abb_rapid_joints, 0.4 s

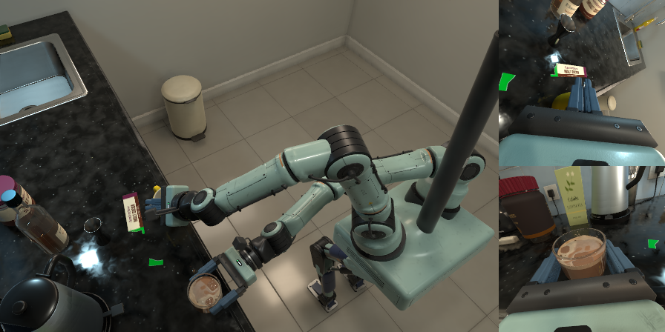R joints -62 104 72 42 42 -11 50, -1 646 50, -9 99 -14, 100 9 0, 79. L joints 47 -1 -19 101 74 30 127, 249 660 125, 70 44 -56, 71 -44 55, 5. Torso joints 268. Camera -287 695 910, 52 -32 -79, -53 -85 0
T_ROB_R: MoveAbsJ [-61.6,103.6,71.8,41.6,41.9,-11.3,49.6], vmax, fine, tool0;
T_ROB_R: g_MoveTo 79.0;
T_ROB_L: MoveAbsJ [47.1,-1.4,-19.3,100.6,74.4,30.3,127.0], vmax, fine, tool0;
T_ROB_L: g_MoveTo 4.7;
Set_torso [267.9];

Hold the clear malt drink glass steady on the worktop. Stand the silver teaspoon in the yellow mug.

T_ROB_R: MoveAbsJ [-61.6,103.6,71.8,41.6,41.8,-11.3,49.6], vmax, fine, tool0;
T_ROB_R: g_MoveTo 75.0;
T_ROB_L: MoveAbsJ [47.1,-0.8,-19.5,101.4,76.9,30.7,125.0], vmax, fine, tool0;
T_ROB_L: g_MoveTo 0.0;
